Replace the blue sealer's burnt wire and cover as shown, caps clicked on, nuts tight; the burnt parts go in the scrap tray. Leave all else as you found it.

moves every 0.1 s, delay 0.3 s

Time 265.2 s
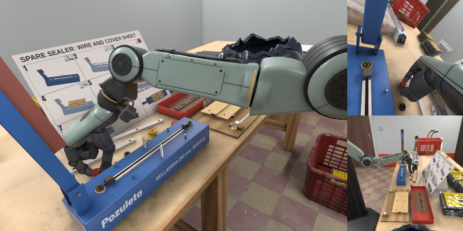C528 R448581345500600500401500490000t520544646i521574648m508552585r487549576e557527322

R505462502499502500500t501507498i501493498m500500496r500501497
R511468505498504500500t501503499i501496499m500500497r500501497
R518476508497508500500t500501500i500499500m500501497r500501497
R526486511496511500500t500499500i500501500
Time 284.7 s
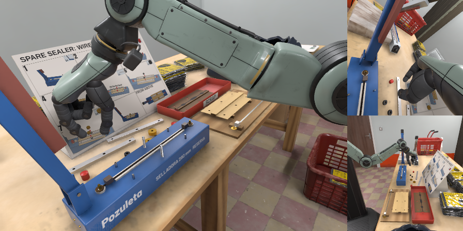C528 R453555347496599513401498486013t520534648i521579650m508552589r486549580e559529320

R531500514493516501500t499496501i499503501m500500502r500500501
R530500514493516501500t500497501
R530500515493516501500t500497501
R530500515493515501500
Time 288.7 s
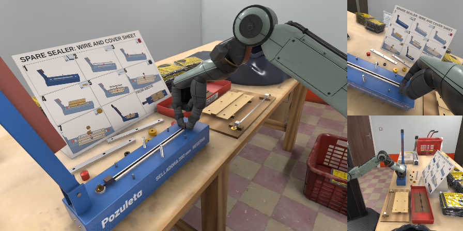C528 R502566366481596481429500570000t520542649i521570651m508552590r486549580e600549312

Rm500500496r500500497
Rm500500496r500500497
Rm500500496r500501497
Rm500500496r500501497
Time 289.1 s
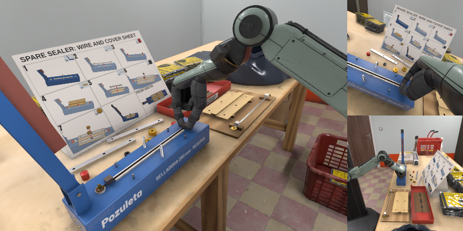C528 R502566366481596481429500570000t520543648i522568650m508552585r486549576e600549312

hold
R500499500497500502500m500500496r500501497
R501498501495500504500
R501498502495500504500m500501497r500501497
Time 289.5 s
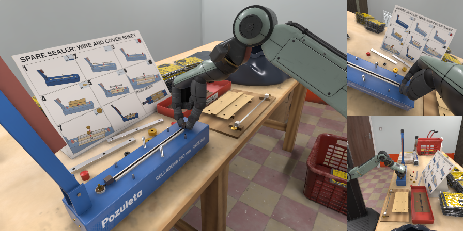C528 R502566366481596481429500570000t520543648i522568650m508552581r486550572e600549312

R501499501495500504500
R501499501495500504500
R501499501496500504500
R501498501
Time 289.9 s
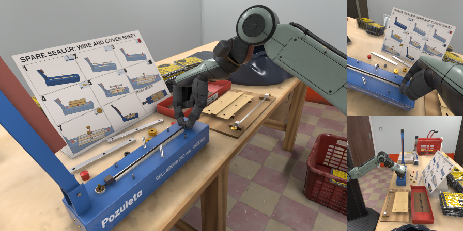C528 R502566366476594475429501570000t520543648i522568650m508553577r486551569e601549313

R500498500498500501500
R500497500
R500496500
R500494500
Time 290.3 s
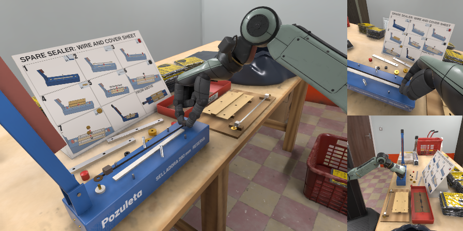C528 R503565366472591470429501570000t519543648i522568650m508553576r486551568e602549313

R500493500501500500500
R500492500
R500491499501499499500
R500490499
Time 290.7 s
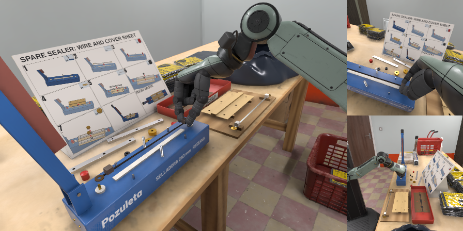C528 R502563366471591469429501570000t519543648i522568650m508553576r486551568e602549314

R500491500501500499500
hold
hold
R500500500
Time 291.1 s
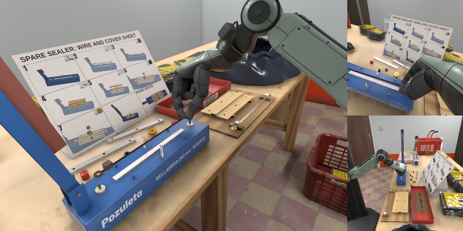C528 R503559366473592471428501570000t519543648i522568650m508553576r486551568e600548315

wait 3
Rt504519493m500501499r500501499
hold
hold
R502493505
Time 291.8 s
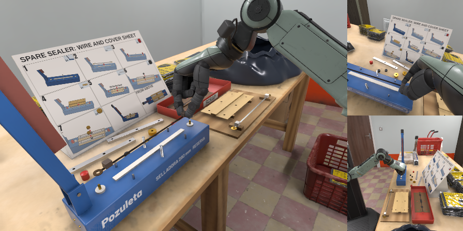C528 R502558366473592471428501570000t519543648i522568650m508553576r486551568e600548315

R504488512
R507491525
R511498537
R513500542500501500500
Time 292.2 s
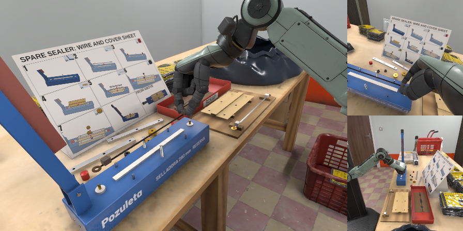C528 R503556368473592471428501570000t520543648i522568650m508554576r486552567e599548316

R514500542
R514500542
R513500542
R513499542501501500500
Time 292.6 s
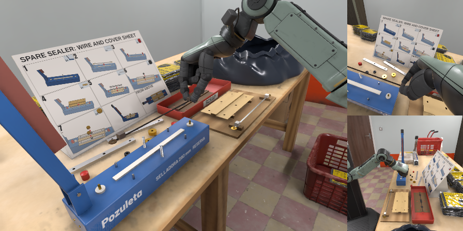C528 R508555384473592471429501570000t520543648i522568650m508554576r486552567e597546323

R513499543
R513500542
R514500542500501500500
R514500542
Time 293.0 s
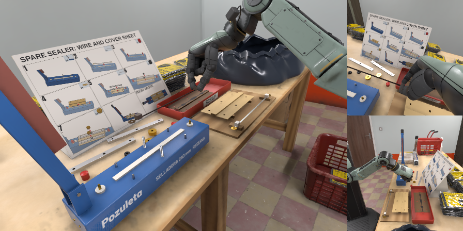C528 R514555402473592472429501570000t520543648i522568650m508554576r486552567e596542334

R513500542501501500500
R513500542
R514499542501501499500
R514499542
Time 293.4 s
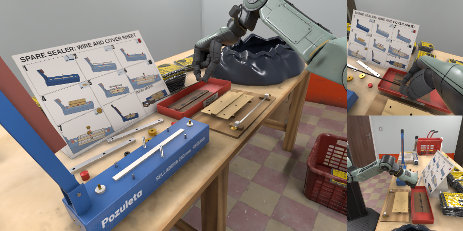C528 R521555421472592471429501571000t520543648i522568650m508554576r486552567e596537346

R513500542501501500500
R513500542
R513500541501502500500
R512505537
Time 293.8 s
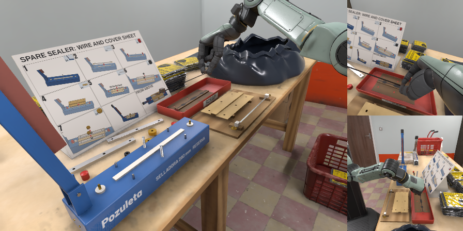C528 R527555440473592472430501571000t520543648i522568650m508554576r486552567e596528358

R510511531
R507519523
R504525516
R502527508
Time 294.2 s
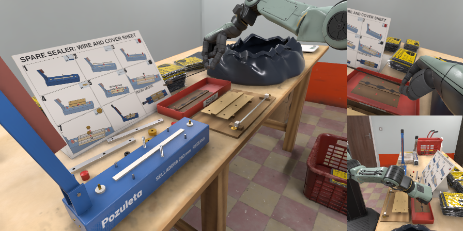C528 R533557457472592472431501572000t520543648i522568650m508554576r486552567e597517371

R501523502
R500513500
hold
hold
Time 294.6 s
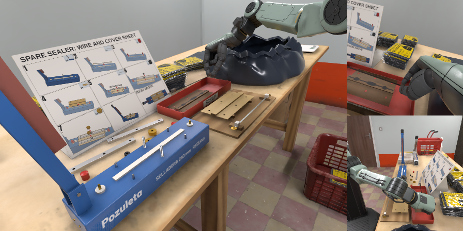C528 R535567463472592472431501572000t520543648i522568650m508554576r486552567e598510377

hold
hold
R500500500
hold
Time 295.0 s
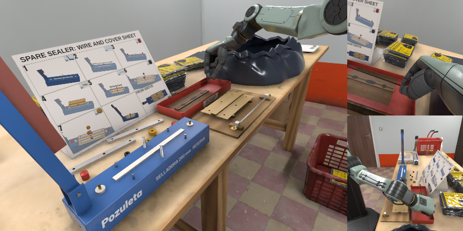C528 R535569463472592473431501573000t520543648i522568650m508554576r486552567e598510377

hold
R499506498502497503500
R499512496504495505500
R500514496503496504500
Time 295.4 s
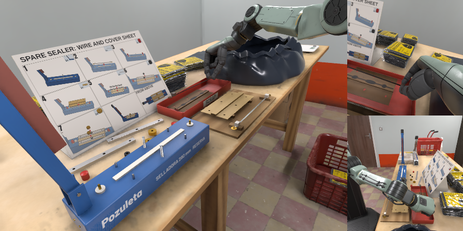C528 R535570463472592473431501573000t520543648i522568650m508554576r486552567e598511377

R500512498502497503500
R500511499
R500510499
R500509500
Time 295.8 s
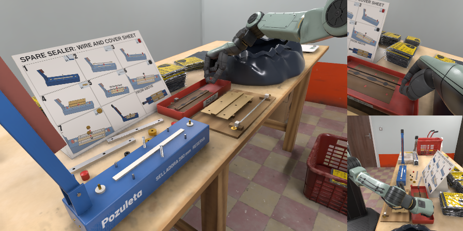C528 R534574462469592475427494568000t520543648i522568650m508554576r486552567e599512376

R500509500
R501505500
hold
R500500500
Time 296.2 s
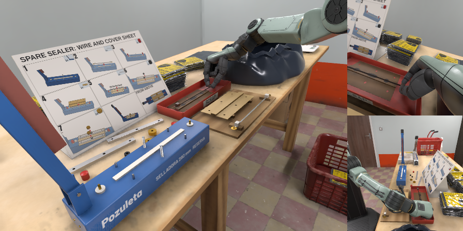C528 R534579461468592475427493568000t520543648i522568650m508554576r486552567e599510377

hold
Rt503517494i503482493
Rt503514496i503485495
Rt502512497i502488496
Rt502510497i502489496
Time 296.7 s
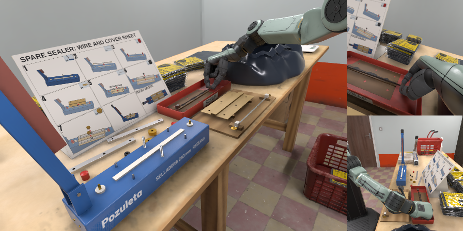C528 R534580461468592475427493568000t520543648i522568650m508554576r486552567e598509378

Rt502509497i501490497
Rt501508497i501491497
Ri501492497
Rt501507498
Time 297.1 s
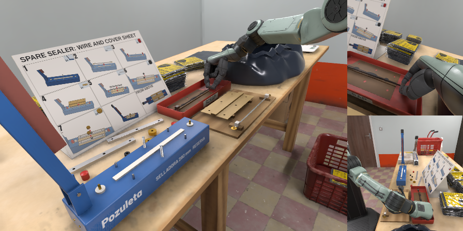C528 R534580461468592476427493568000t520543649i522569650m508554576r486552567e598509378

Ri501493498
Rt501505499i501495499
Rt500502500i500498500
Rt500499500i500500499
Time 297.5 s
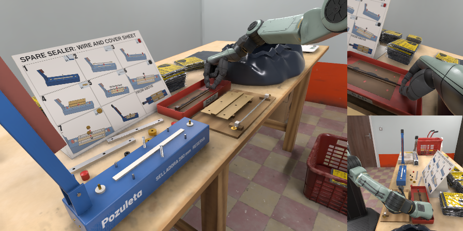C528 R534580461468592476427493568000t520542648i522569650m508554576r486552567e598509378

hold
Ri500501499
Rt500499499i500501500
Rt500497500i499503501
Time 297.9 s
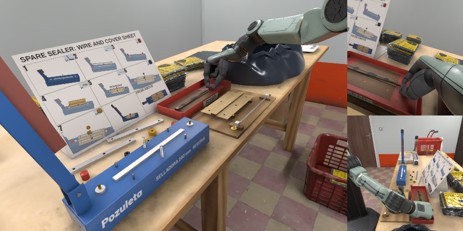C528 R534580461468592475427493568002t520541649i522569650m508554576r486552567e598509378

Rt500495500i499506501m500498503r500498503
Ri499505500m500499505r500497507
Rt500498500m500499509r501497508
Rm500501506r501498507
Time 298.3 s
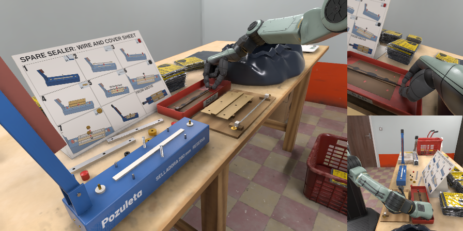C528 R534580461468592475427493568005t520539648i521572650m508554576r486552567e598509378

Rm500500504r500500505
Rm500500503r500500504
Rm500500503
hold
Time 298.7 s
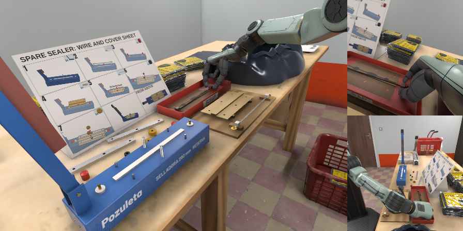C528 R534580461468592475427493568010t519536648i521576650m508553584r487548576e598509378

R500499500m500500503
R500491500
R500483499
R501478496501500499500
R501476491501500498500
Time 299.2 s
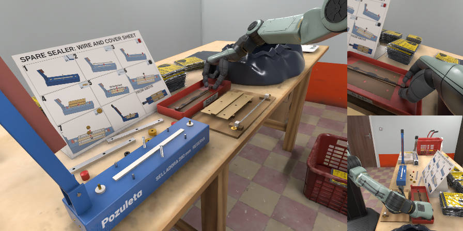C528 R534580461468592475427493568010t519536648i521576650m508553587r487548579e598509378

R501479486502501496500
R502482482502502495500
R502484480502502494500
R502482478503502494500
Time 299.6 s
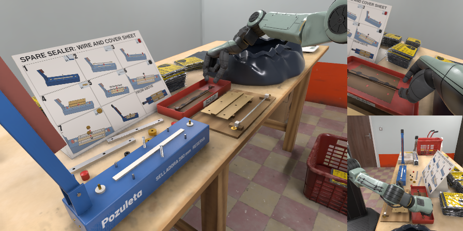C528 R534571460470592477427493568010t519536648i521576650m508553589r487548579e599516373

R503480475503502493500
R502482476502502493500
R501486481502501494500
R501492489501501496500
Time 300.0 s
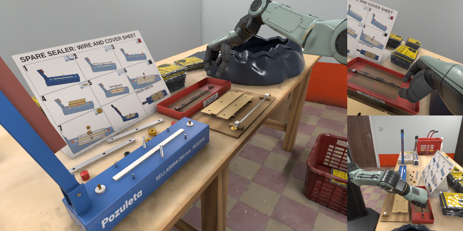C528 R535563451477596482429496571010t519536648i521576650m508553589r487548579e599526363

R500497496
R500500499
hold
hold
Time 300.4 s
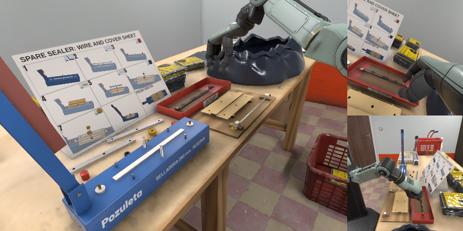C528 R537556443484598487431499573010t519536648i521576650m508553589r487548579e598530356

Rt500498501i500504501
Rt500487503i499516503
Rt499470503i498533502
Rt500460499i499540498
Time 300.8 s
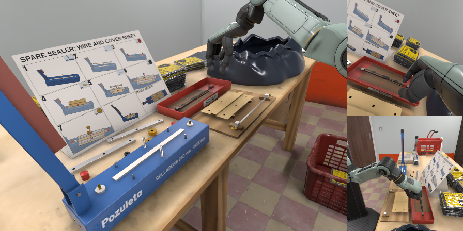C528 R536556443485598486431500573010t519536648i521576650m508553589r487548579e598530356

Rt500465496i500531495
Rt501479496i501516496
hold
hold
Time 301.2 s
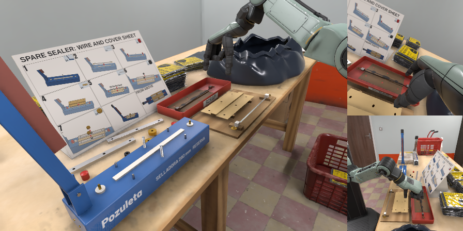C528 R537557443485598486431500573064t519501651i519615651m508553589r487548579e598530357

R501500499i499500500
R508501497t500503501i500496500
R515502495499500501500t500507501i500493500
R518502493499500502500t500510501i500491500
R518502493499500502500t500511500i500491500
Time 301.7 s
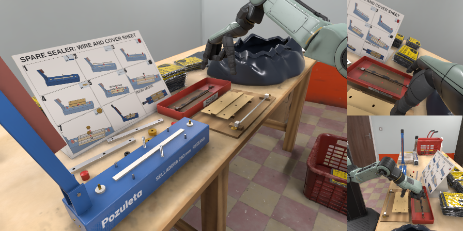C528 R537557443485598486431500572081t520487648i520621650m508553589r487548579e598530356

R518503493499500502500t500510500i500490500
R517502493t500510500i500489498
R518503493499500501500t500510500i500489492
R518502493499500502500t500510495i501490487
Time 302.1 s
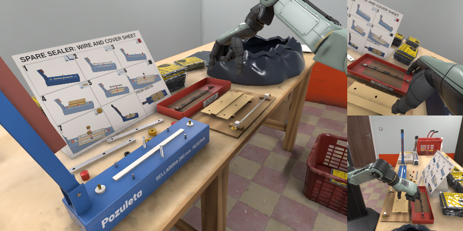C528 R544557440483597485431499573065t520498649i520611650m508553589r487548579e602534353

R519503493t500511488i502491484
R518503493499500501500t501510484i502492488
R518503493498501502500t501507486i502491494
R518502494t501507491i501490499
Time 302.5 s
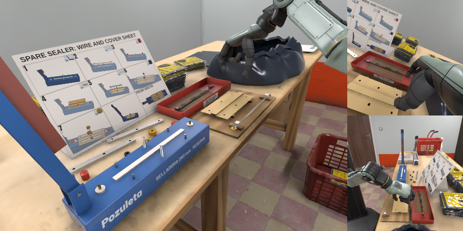C528 R551559437480597484432497573044t520511648i520595642m508553589r487548579e607537349

R518503493499500501500t501508496i501495500
R518503493499500501500t501510498i501495500
R518503493499500502500t501508499
R517503493499500502500t500503500
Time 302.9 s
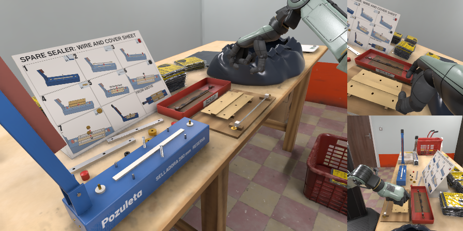C528 R559560434477596483432497574027t521522630i523583630m508553589r487548579e611539346

R518503493t500501500
R517503494499500501500t500501500
R516505494t500499500i500499500
R514506494499500501500t500501499i500497499m500500499r500500499
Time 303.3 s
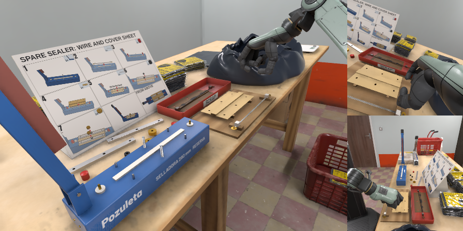C528 R567561430475595483433496574014t522532629i524579630m508553589r487548579e614541342

R513507495499500501500t500501500i499500500m500500501r500500501
R511509496499500501500i500499500m500499500r499500500
R508510497t500502500i500501500m500500501r500500501
R506510498t500501500i500501500
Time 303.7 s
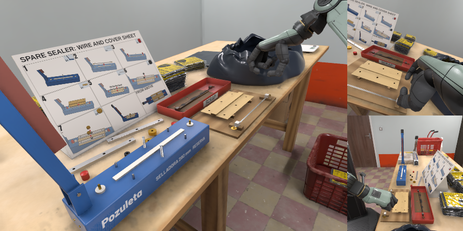C528 R574563427473595482433495574014t522532629i524577630m508553589r487548579e617543339

R505511498500500501500
R504512498
R503513499
R502513500
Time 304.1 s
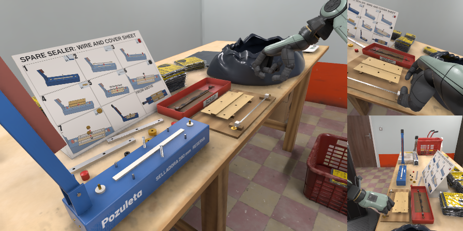C528 R578567426472594481433495574012t522534629i523578630m508552590r487548580e619544336

R500508500
hold
hold
hold
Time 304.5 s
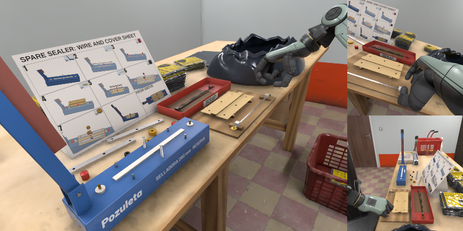C528 R579573425471594481433494574012t522534629i523578630m508553590r487548580e619545334

hold
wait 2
R499507499
R497513499
R497513499499501500500
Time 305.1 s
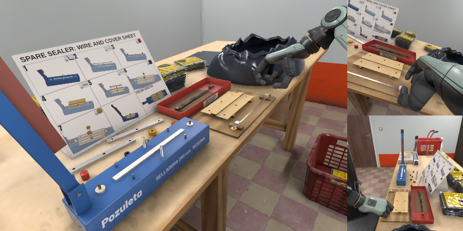C528 R579573425471594481433494574012t522534629i523578630m508553590r487548580e619545334

R498511499
R500511499
R500510500
R500506500
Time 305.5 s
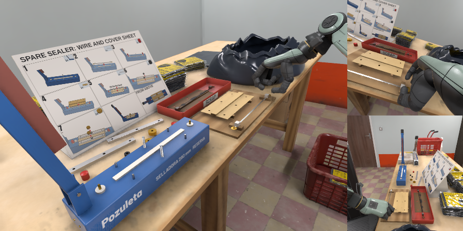C528 R578578425471594480433495574012t522534629i523578630m508553590r487548580e619545333

hold
hold
hold
Rt500503500i500497500
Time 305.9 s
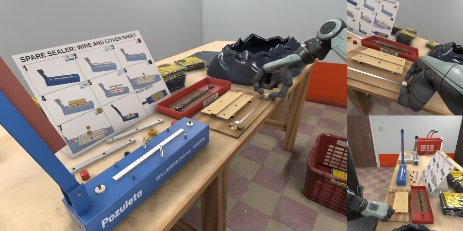C528 R578581425471594480434495575012t522534629i523578630m508553590r487548580e619546332

Rt500505500i500495500
hold
Ri501495500
Ri501495500
Rt500501500i501495500
Rt500502500i500495500
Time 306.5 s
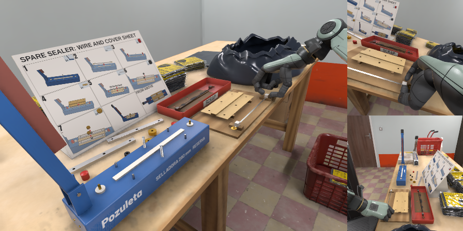C528 R578581425471594480434495575006t522538629i524574630m508553590r487548580e619546332

Rt500503500i500495500
Rt500504500i499500500
Rt500503498i500497498m500500499r500500499
Rt501507496i502493496m500499496r500500496
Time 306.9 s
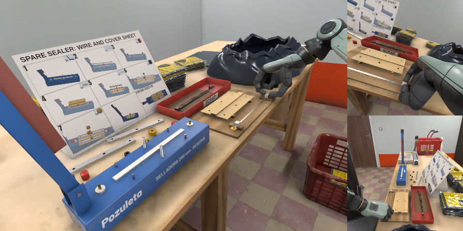C528 R578581425471594480434495575002t522540629i525568631m508553590r487548580e619546332

Rt501509495i502489494
Rm500500496r500500496
Rt501511495i502489494m500500496r500500497
Rm500500496r500500497
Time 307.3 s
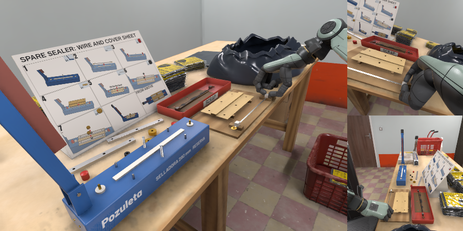C528 R578581425471594480434495575000t522541628i525568631m508553588r487548579e619546332

Rm500500496r500500497
Rm500500496r500501497
Rm500500496r500501497
R500499500499500501500
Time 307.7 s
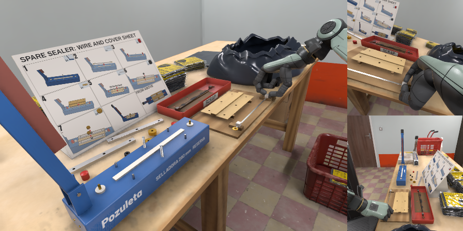C528 R578581425471594480434495575000t522541629i525567631m508552583r487548574e619546332

R500497500m500501497r500501497
R501496501498500501500
R501494500498500502500
R500493500m500501499r499502499
